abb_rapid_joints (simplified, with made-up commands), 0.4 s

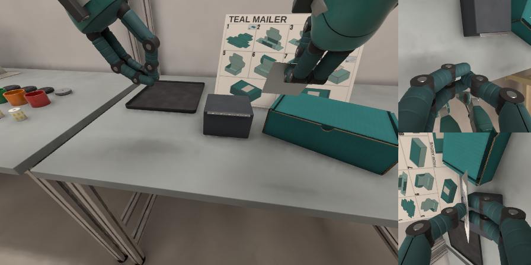R joints 76 41 -65 123 -146 98 89, 488 -57 195, 72 0 -70, -70 0 -72, 0, tips 0 -5 145, 12 8 146, -12 8 146. L joints 101 82 -101 120 -78 39 -37, 439 186 175, 24 -43 -87, -4 -90 43, 0, tips 0 4 144, 12 -1 145, -12 -1 145. Torso joints 486. Base. Head 16 37. Camera 192 25 257, 77 22 -60, 27 -96 0
T_ROB_R: MoveAbsJ [76.4,40.8,-65.4,122.9,-145.7,98.3,89.2], v10, fine, tool0;
T_ROB_R: g_MoveTo 0.0;
T_ROB_R: Set_thumb [0.0,-4.8,144.9];
T_ROB_R: Set_index [11.5,7.6,146.2];
T_ROB_R: Set_middle [-11.5,8.0,145.7];
T_ROB_L: MoveAbsJ [100.8,81.7,-101.4,119.7,-77.7,39.4,-37.5], v10, fine, tool0;
T_ROB_L: g_MoveTo 0.0;
T_ROB_L: Set_thumb [0.0,4.2,143.8];
T_ROB_L: Set_index [11.5,-1.0,145.4];
T_ROB_L: Set_middle [-11.5,-1.0,145.3];
Set_torso [486.3];
Set_base [0.0,0.0,0.0];
Set_head [15.9,36.8];

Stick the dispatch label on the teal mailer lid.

T_ROB_R: MoveAbsJ [76.6,40.5,-65.4,123.1,-145.7,98.6,89.3], v400, fine, tool0;
T_ROB_R: Set_thumb [0.0,6.5,139.2];
T_ROB_R: Set_index [11.5,-0.2,142.9];
T_ROB_R: Set_middle [-11.5,1.1,142.8];
T_ROB_L: MoveAbsJ [100.8,82.1,-101.5,120.0,-77.8,39.4,-37.5], v400, fine, tool0;
T_ROB_L: g_MoveTo 0.1;
T_ROB_L: Set_thumb [0.0,-8.7,136.7];
T_ROB_L: Set_index [11.5,9.3,140.2];
T_ROB_L: Set_middle [-11.5,9.3,140.0];
Set_base [40.9,-50.2,-11.1];
Set_head [15.8,36.8];
